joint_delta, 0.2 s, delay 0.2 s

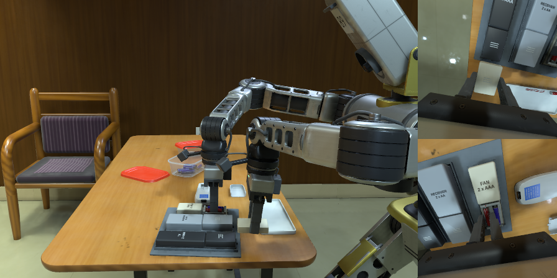R joints 100 25 -107 90 -81 77 72, 472 -91 36, 0 0 -100, -17 -99 0, 12. L joints 99 31 -99 111 91 -82 71, 405 75 64, 10 -2 -99, -16 -99 0, 45. Torso joints 228. Base. Camera 593 825 438, -11 -97 -23, -99 12 0

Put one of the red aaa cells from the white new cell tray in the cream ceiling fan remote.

R508519502516502506497500 L500500500500500500500490 B500500500
